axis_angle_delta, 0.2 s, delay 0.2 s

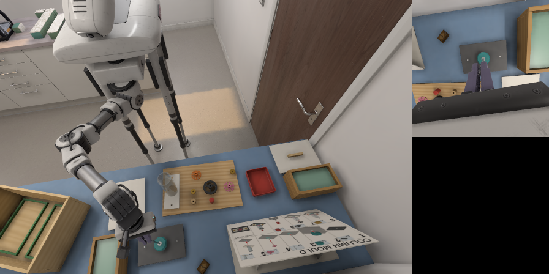R 891 85 217, 29 3 -96, 13 -99 1, 5. Base. Camera 984 314 932, -55 3 -83, 15 99 -5

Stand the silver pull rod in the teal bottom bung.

position: 0.0 0.0 -0.2; rotation: 0.66 0.75 -0.03 0.4; gripper: 3.0
base: 0.0 0.0 0.0
